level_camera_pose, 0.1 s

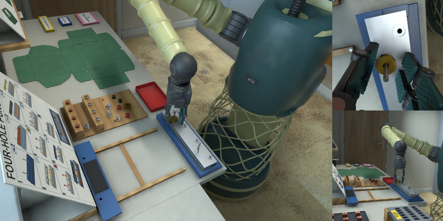R 106 684 659, 1 100 1, 100 -1 4, 38. Base. Camera 756, 8 70 71, 99 -11 0
R527671415501600501600499504038 B500500500

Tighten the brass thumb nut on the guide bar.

R527671415502600501600498502038
